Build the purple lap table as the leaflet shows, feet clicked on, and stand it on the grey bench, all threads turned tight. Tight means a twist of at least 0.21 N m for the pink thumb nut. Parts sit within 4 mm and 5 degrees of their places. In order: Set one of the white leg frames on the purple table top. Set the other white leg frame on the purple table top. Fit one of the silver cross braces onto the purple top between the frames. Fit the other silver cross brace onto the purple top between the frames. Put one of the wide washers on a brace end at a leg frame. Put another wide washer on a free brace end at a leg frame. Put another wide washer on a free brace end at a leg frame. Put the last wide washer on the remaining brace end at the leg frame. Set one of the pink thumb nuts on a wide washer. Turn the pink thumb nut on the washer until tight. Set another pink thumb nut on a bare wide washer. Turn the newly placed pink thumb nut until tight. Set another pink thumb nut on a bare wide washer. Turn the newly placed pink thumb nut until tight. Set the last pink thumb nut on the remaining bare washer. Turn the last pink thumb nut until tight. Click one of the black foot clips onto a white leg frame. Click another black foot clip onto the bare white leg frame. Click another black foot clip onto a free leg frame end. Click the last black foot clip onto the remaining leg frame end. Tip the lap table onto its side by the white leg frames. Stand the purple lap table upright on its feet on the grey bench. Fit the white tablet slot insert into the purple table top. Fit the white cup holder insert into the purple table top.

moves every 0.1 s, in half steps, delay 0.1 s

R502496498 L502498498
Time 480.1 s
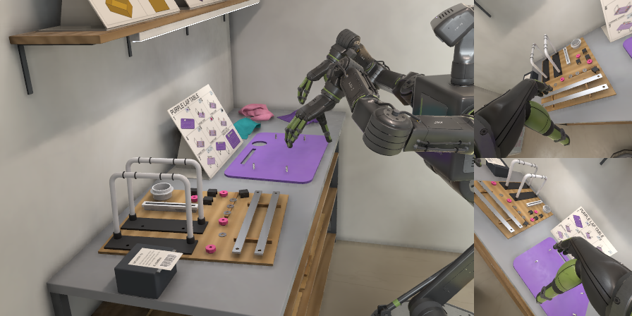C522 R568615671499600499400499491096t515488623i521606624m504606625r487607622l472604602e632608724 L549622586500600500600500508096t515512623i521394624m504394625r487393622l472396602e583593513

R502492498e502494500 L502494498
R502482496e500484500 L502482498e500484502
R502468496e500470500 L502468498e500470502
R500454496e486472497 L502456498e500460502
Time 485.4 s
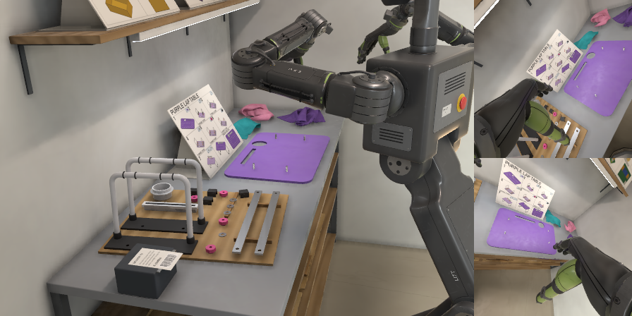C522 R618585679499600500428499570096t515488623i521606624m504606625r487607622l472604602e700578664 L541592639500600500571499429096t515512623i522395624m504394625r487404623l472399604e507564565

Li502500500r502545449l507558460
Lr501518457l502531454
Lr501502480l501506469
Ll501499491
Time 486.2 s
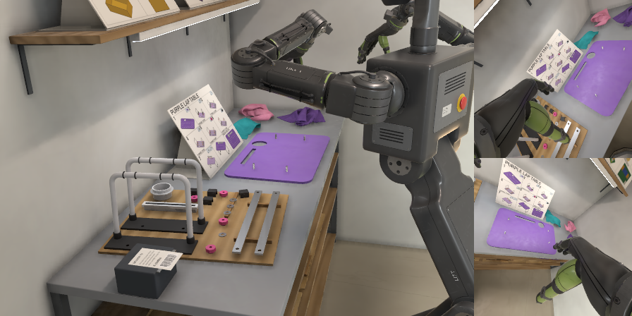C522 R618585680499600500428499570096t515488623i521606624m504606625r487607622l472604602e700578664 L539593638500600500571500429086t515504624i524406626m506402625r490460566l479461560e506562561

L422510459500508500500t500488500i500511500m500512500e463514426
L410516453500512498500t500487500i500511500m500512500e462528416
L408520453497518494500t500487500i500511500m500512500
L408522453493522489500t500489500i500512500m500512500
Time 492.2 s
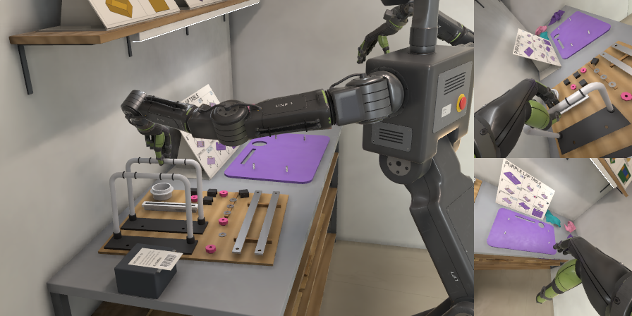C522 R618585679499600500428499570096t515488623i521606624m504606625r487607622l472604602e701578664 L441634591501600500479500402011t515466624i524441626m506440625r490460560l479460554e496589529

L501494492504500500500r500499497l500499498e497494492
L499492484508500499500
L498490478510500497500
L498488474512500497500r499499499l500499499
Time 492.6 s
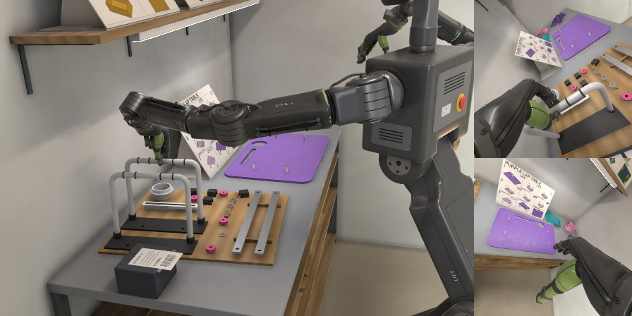C522 R618585679499600500428499570096t515488623i521606624m504606625r487607622l472604602e701577664 L441633589502600505479505402011t515466624i523441626m506440625r490459557l479459552e495588526

L499486472512500497500
L498484474512500497500
L500474482510500499500r500499499
L501464488
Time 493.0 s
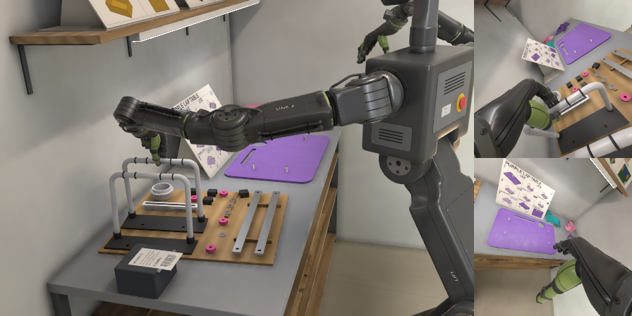C522 R618585679499600500428499570096t515488623i521606624m504606625r487607622l472604602e701577664 L440630584504599513479514403011t515466624i523441626m506441625r490458557l478458551e496589521

L502450496502500500500
L506444503
L518448518
L535458533
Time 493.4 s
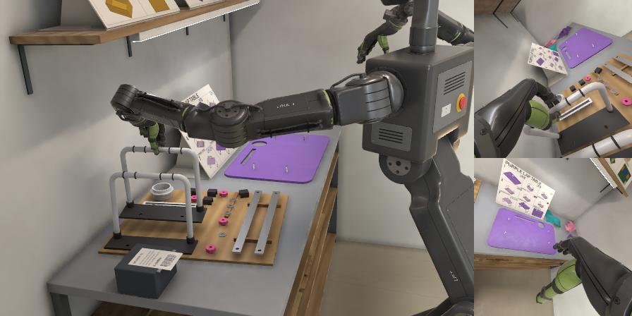C522 R618585679499600500428499570096t515488623i521606624m504606625r487607622l472604602e701577664 L441619585504599514479515403011t515466624i523441626m506441625r490458556l478458551e495586519

L552472549500502500500
L563484560e501506492
L570490569e500506498
L573492575502502500500e501510508
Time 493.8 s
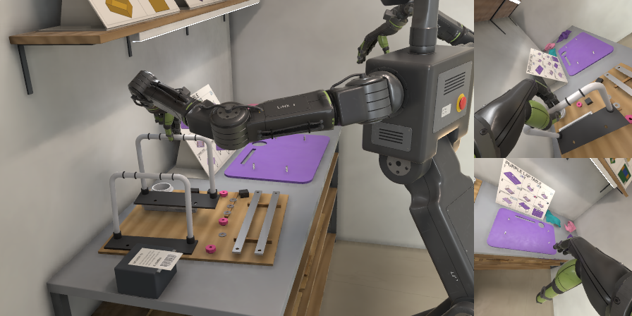C522 R618585679499600500428499570096t515488623i521606624m504606625r487607622l472604602e701578664 L454616598504599514479514403011t515466624i523441626m506441625r490458556l478458551e495587517

L577496577e498508520
L577496575500502498500e500506526
L575496575500502500500e499504536
L575496575502502500500e500504538
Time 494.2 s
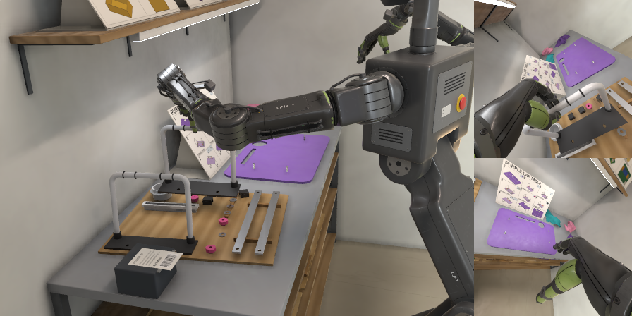C522 R618585679499600500428499570096t515488623i521606624m504606625r487607622l472604602e700578664 L470616616504599513477514404011t515466624i523441626m506441625r490458556l478458551e495589523

L575496575502502500500
L574498573500504500500
L574498573
L573498575502502500500
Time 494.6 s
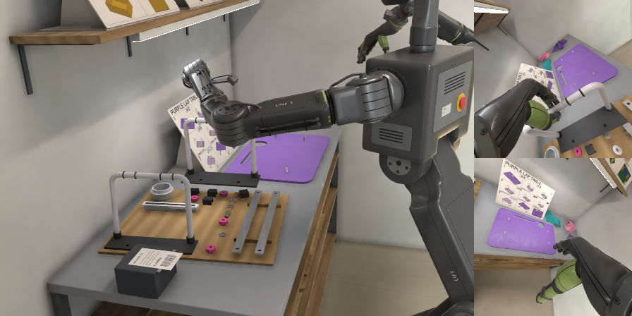C522 R618585679499600500428499570096t515488623i521606624m504606625r487607622l472604602e701577664 L487616633504599513475514404011t515466624i523441626m506441625r490458556l478458551e496590534

L572498571502502500500e509496557
L566496564
L559496556500502500500
L551498551
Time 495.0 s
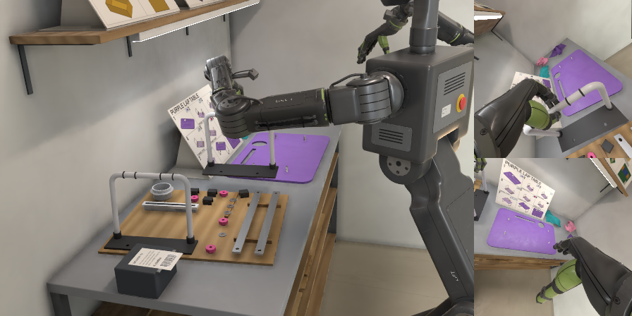C522 R618585679499600500428499570096t515488623i521606624m504606625r487607622l472604602e700578664 L502616648505599513474514405011t515466624i523441625m506441625r490458556l478458551e499589546

L548498547502502500500
L542498540
L517500516
L491500487500502500500
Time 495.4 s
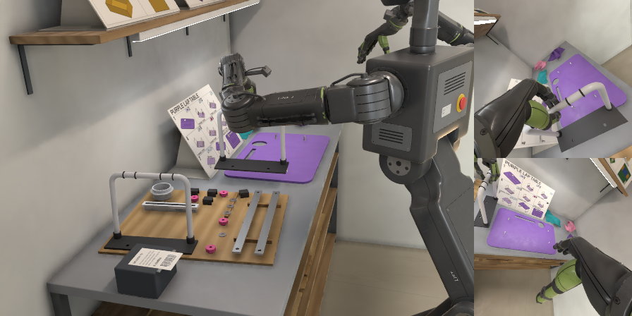C522 R618585680499600500428499570096t515488623i521606624m504606625r487607622l472604602e700578664 L510617657505599514473514405011t515466624i523441625m506441625r490458556l478458551e501589554

L479500472
L479498472
L484498480
L491498487
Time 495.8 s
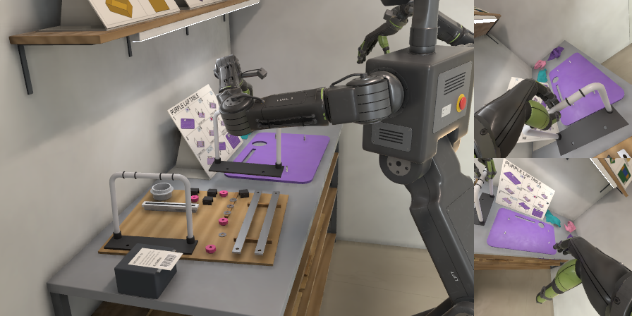C522 R618585679499600500428499570096t515488623i521606624m504606625r487607622l472604602e700578664 L505617652505599514472514405011t515466624i523441625m506441625r490458556l478458551e500590550

L497496492
hold
L500496496
hold
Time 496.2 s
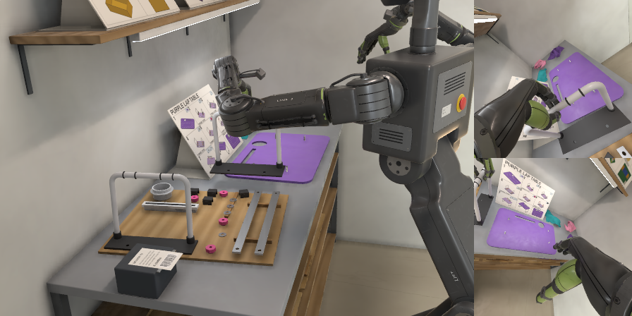C522 R618585679499600500428499570096t515488623i521606624m504606625r487607622l472604602e700578664 L505617652505599513472514405011t515466624i523441625m506441625r490458556l478458551e500590549

hold
hold
L498496496
hold
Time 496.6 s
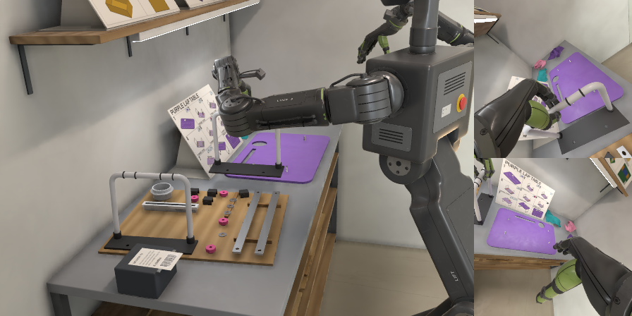C522 R618585679499600500428499570096t515488623i521606624m504606625r487607622l472604602e700578664 L505617651505599513472514405011t515466624i523441625m506441625r490458556l478458551e500590549

hold
hold
Lt501479492m499510496r500499500 B501498500
B504492500
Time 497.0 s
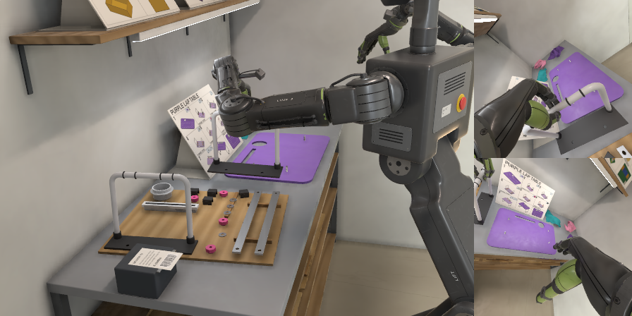C522 R618585679499600500428499570096t515488623i521606624m504606625r487607622l472604602e700578665 L504617651505599514472514405011t515466624i523441625m506441625r490458556l478458551e500590549

B509484500
L504498504 B514475499
B518467499
B522460499
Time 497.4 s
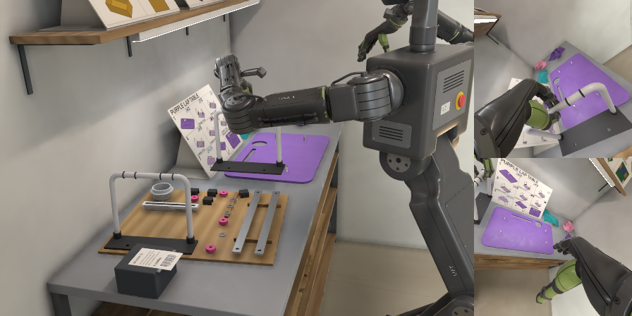C522 R621585690499600500429499570096t515488623i521606624m504606625r487607622l472604602e704579676 L507618662505599514472515405011t514466624i523441625m505440626r490457556l478458551e503590561

B526455499
B528450499
B530446499
B531443499
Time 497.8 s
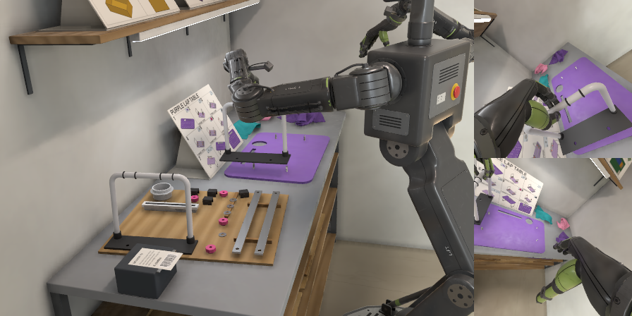C522 R628585715499600500429499570096t515488623i521606624m504606625r487607622l472604602e711579700 L515618687505599514471514405011t514466624i523441625m505440626r490457556l478458551e510590585

B532442499
B532441499
B532442499
B531445499
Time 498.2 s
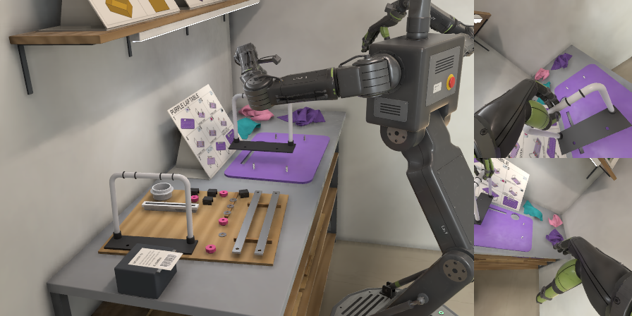C522 R637585744499600500429499570096t515488623i521606624m504606625r487607622l472604602e719578728 L524618717505599513471514405011t514466624i523441625m505440626r490457556l478458551e518590614

B529449499
B526453499
B523459499
B519466499
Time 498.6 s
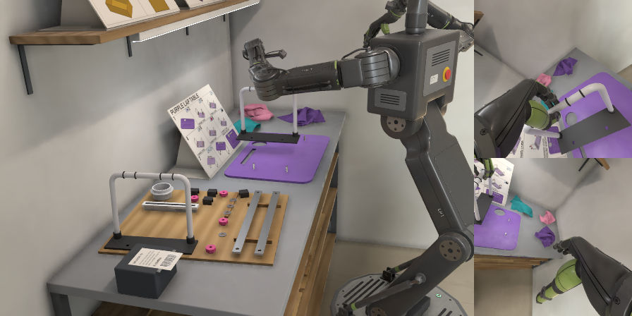C522 R644586767499600500429499571096t515488623i521606624m504606625r487607622l472604602e726578751 L530618741505599513471514405011t514466624i523441625m505440626r490457556l478458551e524590638

B515473499
B510481500
B506489500
hold
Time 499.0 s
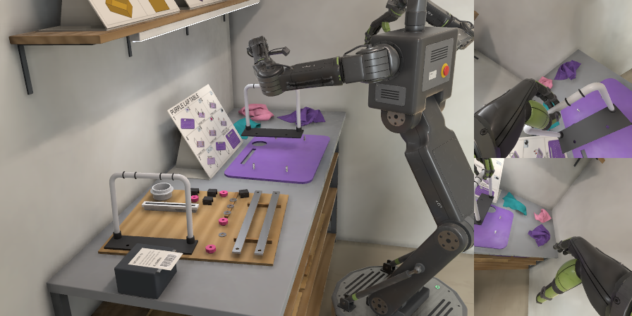C522 R648586777499600500429499571096t515488623i521606624m504606625r487607622l472604602e729579761 L533618751505599513471514405011t514466624i523441625m505440626r490457556l478458551e527590647

hold
hold
hold
hold
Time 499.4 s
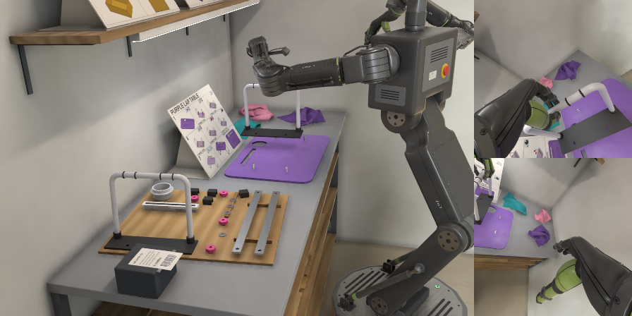C522 R647585776499600500429499571096t515488623i521606624m504606625r487607622l472604602e729578761 L533617750505599514471515405011t514466624i523441625m505440626r490457556l478458551e527590648

hold
hold
hold
hold
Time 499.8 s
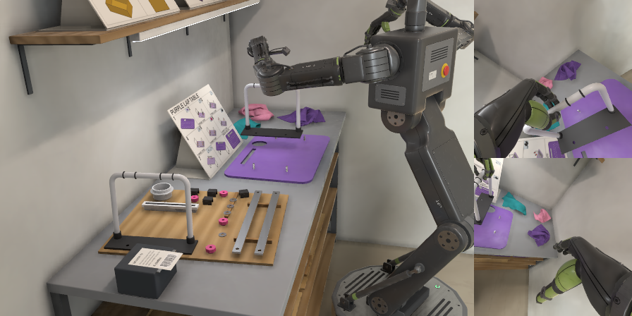C522 R647585777499600500429499571096t515488623i521606624m504606625r487607622l472604602e729578761 L533618751505599513471514405011t514466624i523441625m505440626r490457556l478458551e527590648

L508496503
L517498514
L526498524
L533496531
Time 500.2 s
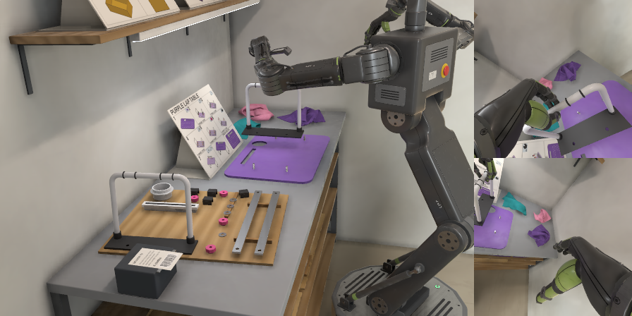C522 R647585777499600500429499571096t515488623i521606624m504606625r487607622l472604602e729578761 L537618754505599513471514405011t514466624i523441625m505440626r490457556l478458551e529590651

L543494538
L548492545502502500500
L553492551
L555496551502502500500
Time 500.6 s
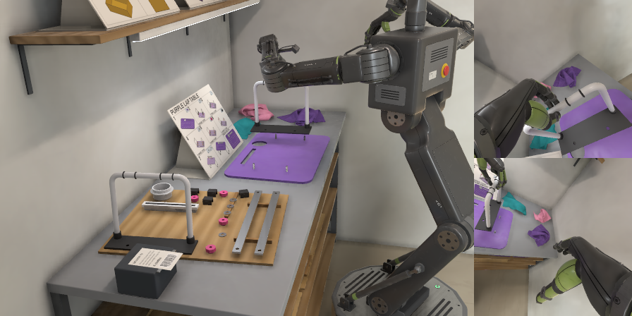C522 R647585777499600500429499571096t515488623i521606624m504606625r487607622l472604602e729578761 L547617764506599514470515406011t514466624i523441625m505440626r490457556l478458551e533589662

L548504543
L535512533e525496538
L520518518t503480492i498512495m500511494
L510522505
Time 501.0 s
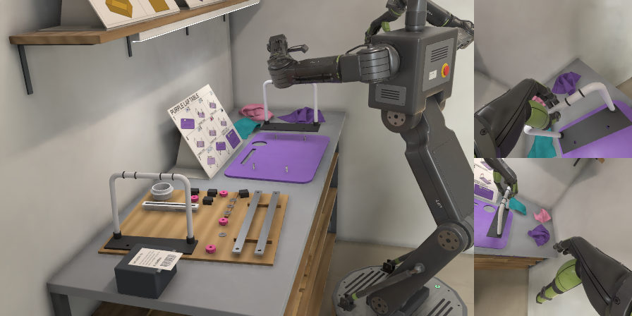C522 R648585777499600500429499571096t515488623i521606624m504606625r487607622l472604602e729578761 L555620773506599514469515406011t514466624i523441625m505440625r490457556l478458551e538589669

L502518498
L500510496
hold
L500498496500502500500t503478492i499510496m500509496
